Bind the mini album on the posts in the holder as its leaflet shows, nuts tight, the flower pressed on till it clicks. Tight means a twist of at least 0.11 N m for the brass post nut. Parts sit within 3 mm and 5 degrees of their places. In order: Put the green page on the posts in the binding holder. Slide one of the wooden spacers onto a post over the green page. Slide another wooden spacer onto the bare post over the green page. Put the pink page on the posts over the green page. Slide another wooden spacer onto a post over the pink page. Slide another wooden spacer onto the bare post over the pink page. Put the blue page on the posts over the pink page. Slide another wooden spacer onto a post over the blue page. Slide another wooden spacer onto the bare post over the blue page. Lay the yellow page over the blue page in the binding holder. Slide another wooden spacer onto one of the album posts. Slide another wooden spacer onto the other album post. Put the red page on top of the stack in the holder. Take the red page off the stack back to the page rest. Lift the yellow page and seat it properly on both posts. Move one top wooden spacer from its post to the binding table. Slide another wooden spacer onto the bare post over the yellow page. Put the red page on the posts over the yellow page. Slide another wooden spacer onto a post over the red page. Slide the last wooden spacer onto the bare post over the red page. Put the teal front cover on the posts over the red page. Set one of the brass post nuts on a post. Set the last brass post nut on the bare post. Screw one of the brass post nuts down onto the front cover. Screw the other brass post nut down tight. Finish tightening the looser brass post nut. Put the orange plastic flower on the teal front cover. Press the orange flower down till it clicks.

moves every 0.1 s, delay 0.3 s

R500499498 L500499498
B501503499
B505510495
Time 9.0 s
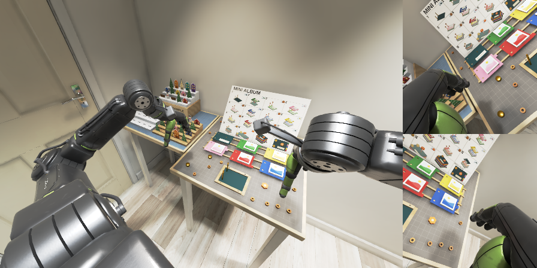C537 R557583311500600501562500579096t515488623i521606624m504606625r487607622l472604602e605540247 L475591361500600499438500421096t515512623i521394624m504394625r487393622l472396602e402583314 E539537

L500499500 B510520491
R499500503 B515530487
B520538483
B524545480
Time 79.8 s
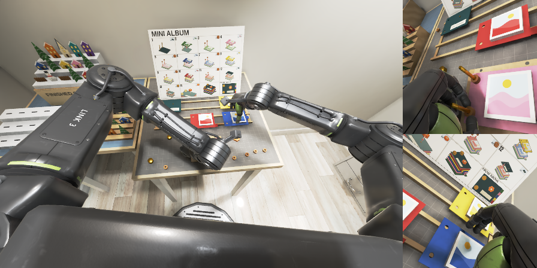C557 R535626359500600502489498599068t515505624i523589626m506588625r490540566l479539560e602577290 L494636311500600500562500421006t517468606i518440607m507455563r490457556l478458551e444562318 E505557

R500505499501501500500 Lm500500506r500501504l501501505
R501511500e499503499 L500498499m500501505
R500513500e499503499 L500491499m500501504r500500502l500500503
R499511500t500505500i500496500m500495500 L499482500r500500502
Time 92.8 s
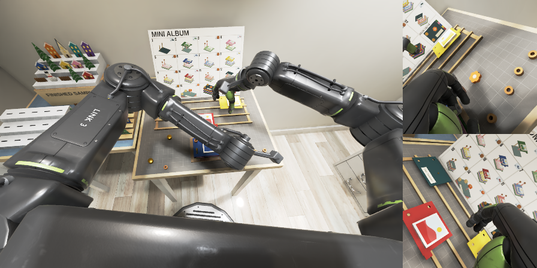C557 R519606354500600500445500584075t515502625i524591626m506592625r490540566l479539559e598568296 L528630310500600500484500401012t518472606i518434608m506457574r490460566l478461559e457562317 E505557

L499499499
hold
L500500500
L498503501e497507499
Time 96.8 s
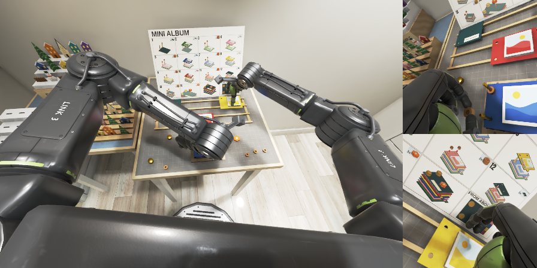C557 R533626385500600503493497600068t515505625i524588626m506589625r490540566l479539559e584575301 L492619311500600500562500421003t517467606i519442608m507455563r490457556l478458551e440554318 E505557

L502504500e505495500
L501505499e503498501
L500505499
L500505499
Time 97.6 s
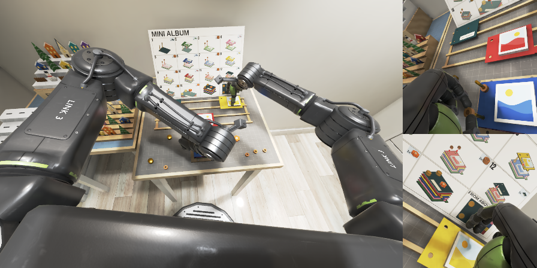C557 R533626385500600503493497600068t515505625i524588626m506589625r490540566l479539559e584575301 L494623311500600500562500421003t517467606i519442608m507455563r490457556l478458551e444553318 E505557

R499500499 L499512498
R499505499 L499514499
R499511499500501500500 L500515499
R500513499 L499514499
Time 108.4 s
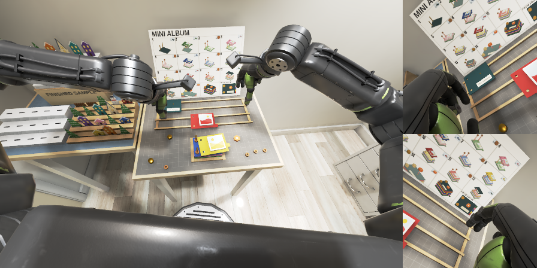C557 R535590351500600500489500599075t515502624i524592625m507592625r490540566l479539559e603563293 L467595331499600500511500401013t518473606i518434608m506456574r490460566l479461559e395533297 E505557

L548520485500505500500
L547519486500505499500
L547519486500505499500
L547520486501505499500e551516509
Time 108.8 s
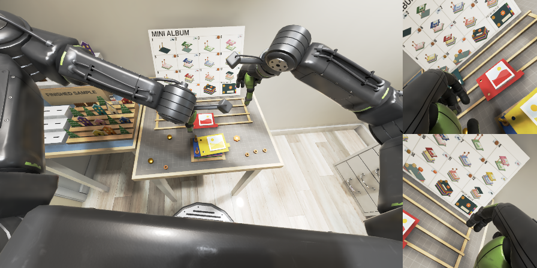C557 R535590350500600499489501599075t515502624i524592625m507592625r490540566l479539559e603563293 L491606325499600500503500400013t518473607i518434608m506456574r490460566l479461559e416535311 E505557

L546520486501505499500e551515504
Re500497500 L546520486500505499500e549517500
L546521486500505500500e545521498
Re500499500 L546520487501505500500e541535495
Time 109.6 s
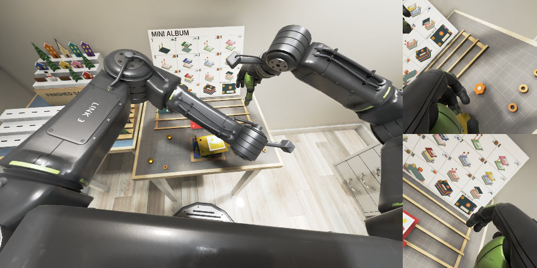C557 R534590350500600500489500599075t515502624i524592625m507592625r490540566l479539559e603562293 L533625314499600500488500401013t518473607i518434608m506456574r490460566l479461559e459553317 E505557

L502509499e500517496
hold
L499499500500500500500
hold
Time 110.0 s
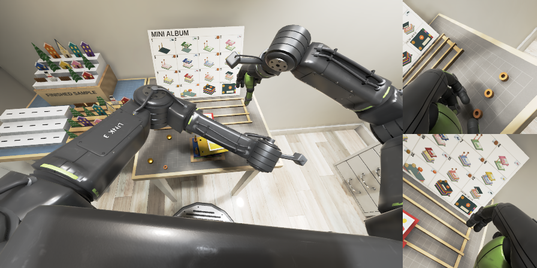C557 R534590350500600500489500599075t515502624i524592625m507592625r490540566l479539559e603562293 L543633311500600500485500401013t518473607i518434608m506456574r490460566l479461559e467571312 E505557

L499500500
R499499499501501499500 L498503501
L497507502e496511498
L497510501e496517496
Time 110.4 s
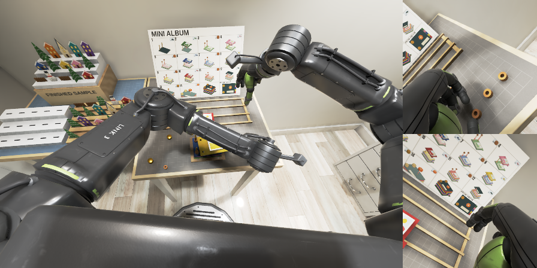C557 R534590350500600499489500599075t515502624i524592625m507592625r490540566l479539559e603562293 L544633312500600500485500401013t518473607i518434608m506456574r490460566l479461559e468572312 E505557

L498511501e496515496
L499510500e498513496
L499508499500500500500e498512496
L499504499
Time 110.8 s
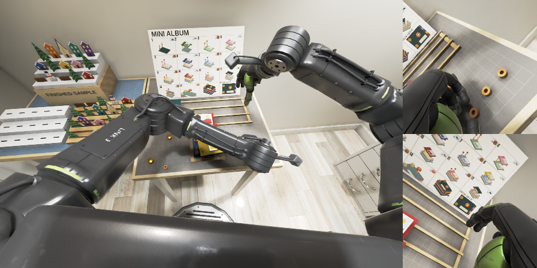C557 R534590350501600500490500600075t515502624i524592625m507592625r490540566l479539559e603562293 L543637312500600500485500401013t518473607i518434608m506456574r490460566l479461559e466576311 E505557

hold
Li499499500
Lt500495500i500504501
hold
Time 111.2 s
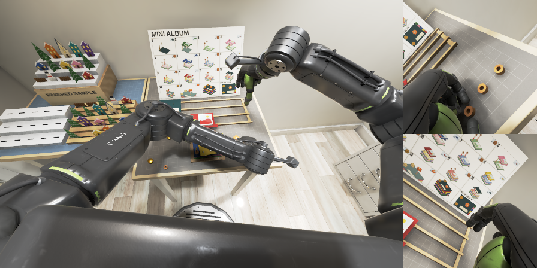C557 R534590350501600500490500600075t515502624i524592625m507592625r490540566l479539559e603562293 L543640313500600500485500401013t518473607i518434607m506456574r490460566l479461559e466581310 E505557

Li500505500
Lt500498500i501505500
Li501505500
Lt500498500i501505500
Lt500501500i499500500
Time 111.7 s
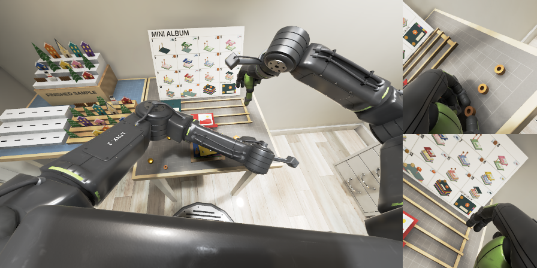C557 R534590350501600500490500600075t515502624i524592625m507592625r490540566l479539559e603562293 L543640313500600500485500401006t518468607i518438608m506456574r490460566l479461559e466581310 E505557

L499500499t500499498i500502498m500500499r500500499l500500499
Lt501496497i501504497m500500497r500500497l501500497
Lt501495497
L499498499t501495498i501505498m500500497r500500497l501499497
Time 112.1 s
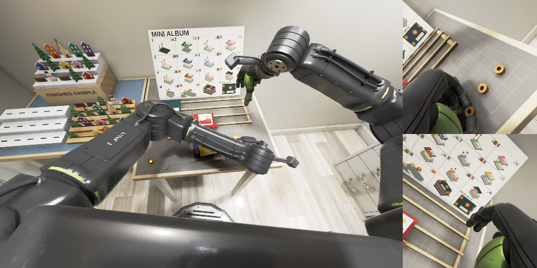C557 R534590350501600500490500600075t515502624i524592625m507592625r490540566l479539559e603562293 L543640313500600500485500401004t517468607i518441608m506456574r490460566l479461559e466581310 E505557

L499494499m500500497r500500497
L498489500t500495498i500506498m500500497l500500498e497503500
L491483502500501500500m500500497r500500497l500500498e489506501
L482480504500502500500e479507503
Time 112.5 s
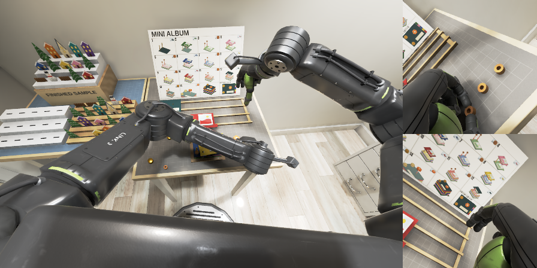C557 R534590350501600500490500600075t515502624i524592625m507592625r490540566l479539559e603562293 L543640313500600500485500401003t518466606i519442607m506456571r490460562l479460556e466581310 E505557

L468480508500505500500m500500497r500499497l500499498e463504506
L455482511500508500500e448496509
L449483512500509500500i501506497m500500497r500499498l500499498e442487509
L449483512500508500500e441483505
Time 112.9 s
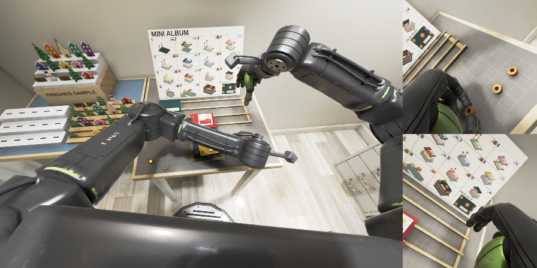C557 R534590350501600500490500600075t515502624i524592625m507592625r490540566l479539559e602562293 L537633314500600500482500402002t518466606i518442608m506456567r490460559l479460553e460582310 E505557

L450483512500508500500
L451483512500509500500m500499499r500499499
L451483513500509500500
L454485511500509500500e444479483
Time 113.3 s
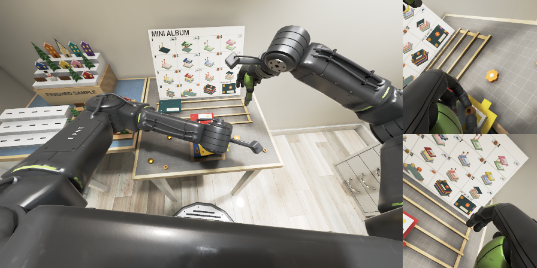C557 R534590350501600500490500600075t515502624i524592625m507592625r490540566l479539559e603562293 L516626319500600500469500405002t518466606i518442608m506456564r490459557l478459551e436578313 E505557

L466491508500506500500
L479497505
L490499502
hold
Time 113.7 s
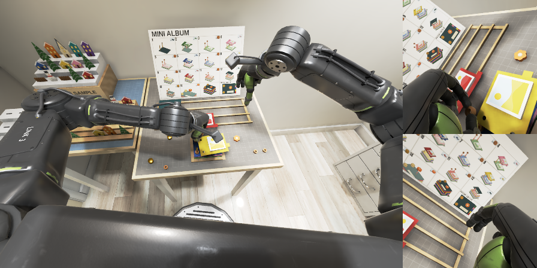C557 R535590350501600500490500600075t515502624i524592625m507592625r490540566l479539559e603562293 L496619324500600500457501410003t518466606i518442608m506455563r490458556l478459551e410570307 E505557

hold
hold
R500499499500500501500 L500504499
L501509499
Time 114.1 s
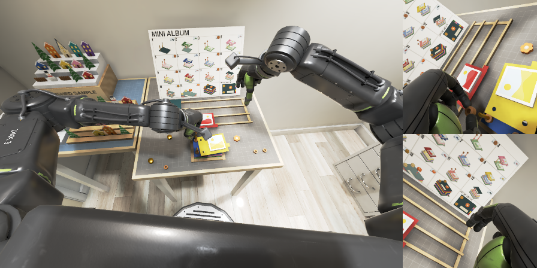C557 R535590350501600500490500600075t515502624i524592625m507592625r490540566l479539559e603562293 L492619325500600500456500410003t518466606i518442608m506455563r490458556l478459551e403569304 E505557

R500499499 L501509499
L500508499
L500506499
L500504499
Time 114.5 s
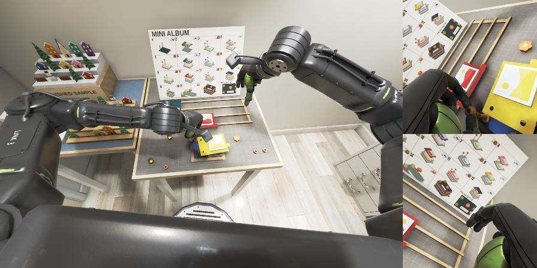C557 R535590351500600500490500600075t515502624i524592625m507592625r490540566l479539559e603563293 L492622325500600500456500410003t518466606i518442608m506455563r490458556l478459551e403570304 E505557

L500504499
L500505499
L500509499
L500513499
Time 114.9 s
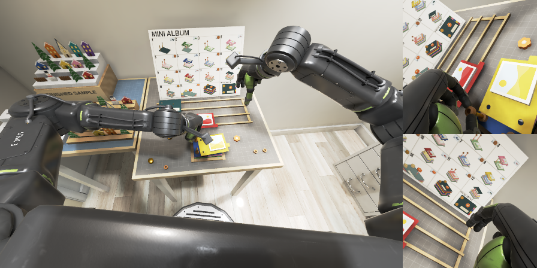C557 R535590350500600500490500600075t515502624i524592625m507592625r490540566l479539559e603563293 L492625325500600500456500410003t518466606i518442608m506455563r490458556l478459551e404572304 E505557

L499512499
L499509499t500497499i501505498r500499500
L500504499t500499499i500502499
L500501499t500501500i500499500r500501500
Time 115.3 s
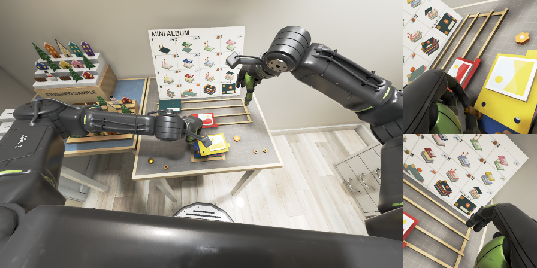C557 R535590351500600500490500600075t515502624i524592625m507592625r490540566l479539559e603563293 L492629325500600500456500410002t518466606i518442607m506455563r490458556l478459551e404574303 E505557

Lt500503500i500497500r500501500
Lt500504501i500497499
hold
Lt500501500i500497500m500501503r500501502l500501501
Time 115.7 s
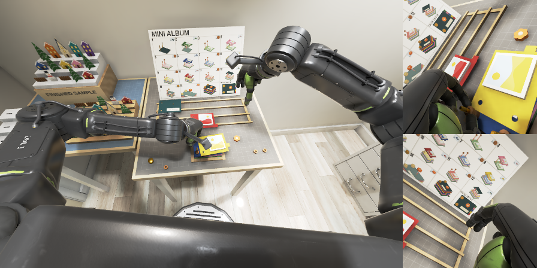C557 R535590350500600500490500600075t515502624i524592625m507592625r490540566l479539559e603563293 L492631325500600500456500410004t518467606i518440608m506455563r490458556l478459551e404576302 E505557

Lm500501507r500501504l500501503
L500498499m500502507l501503504
L500491499m500500506r500500506l501501505
L502484499t499503500i499497500m500500504e502489505
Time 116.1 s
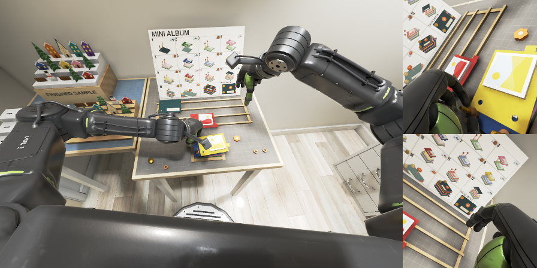C557 R535590350500600500490500600075t515502624i524592625m507592625r490540566l479539559e603563293 L492631325500600500456500410009t518470606i518437607m506456565r491459557l478459552e404576302 E505557

L510480498m500499503r500500504l500500502
L521481495l500500502
L535490493m500500501r499500502
L545500492500499501500l500500502
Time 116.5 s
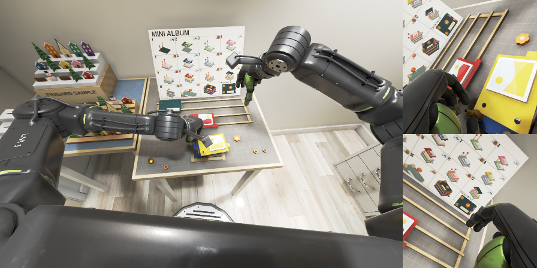C557 R535590350500600500490500600075t515502624i524592625m507592625r490540566l479539559e603563293 L493627325500600500457500410011t517472606i518435607m506457573r491459564l479461557e404574303 E505557

L549505490r500500501e555510515
L549505490500499500500e553508511
L549505490e552508506
L548505489e552507502
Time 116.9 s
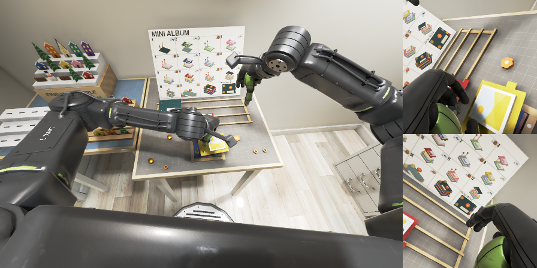C557 R535590351500600500490500600075t515502624i524592625m507592625r490540566l479539559e603563293 L509624323499600500457499410013t517473606i517433607m506457574r490460566l478461559e419575310 E505557

L548504490501499500500e551507498
L548505490
L545507491500499499500e545517487
L540510492500499499500e539519484
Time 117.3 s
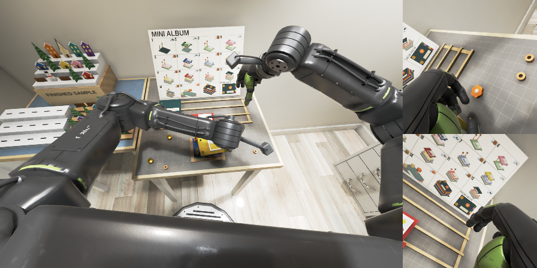C557 R534590350500600500490500600075t515502624i524592625m507592625r490540566l479539559e603562293 L531627319499600500458499409013t517473606i517433607m506457574r490460566l478461560e442578314 E505557

L526512494e526512488
L511512497e512506494
L502508499
hold
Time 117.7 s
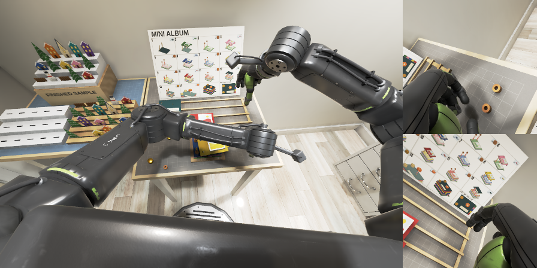C557 R534590350500600500490500600075t515502624i524592625m507592625r490540566l479539559e603563293 L548630316499600499459499409013t517473606i517433607m506457574r490460566l478461560e462584309 E505557

hold
hold
hold
hold
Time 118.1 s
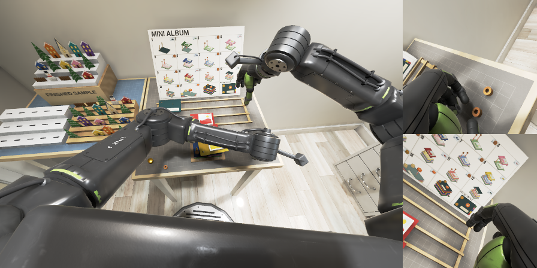C557 R534590350500600500490500600075t515502624i524592625m507592625r490540566l479539559e603562293 L552634315500600500459500409013t517473606i517433607m506457574r490460566l478461560e466585308 E505557

R498499499
L498499499
R498499499
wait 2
L500505501
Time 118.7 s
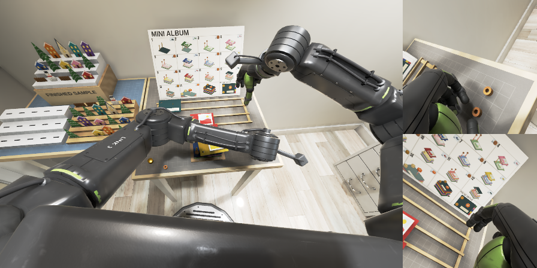C557 R534590350500600500490500600075t515502624i524592625m507592625r490540566l479539559e603563293 L552634315500600500459500409013t517473606i517433607m506457574r490460566l478461560e465585308 E505557

L501511503e501511494
R499499499500501499500 L501513502e500515492
L500512500e500513493
R499498499500500500500 L499506499e500507496
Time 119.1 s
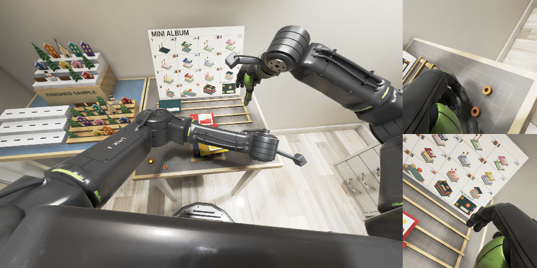C557 R534590350500600500490500600075t515502624i524592625m507592625r490540566l479539559e602563293 L552636316500600500459499409013t517473606i517433607m506457574r490460566l478461560e465586308 E505557

R499498499
Li500500501
Lt500495500i500504500
hold
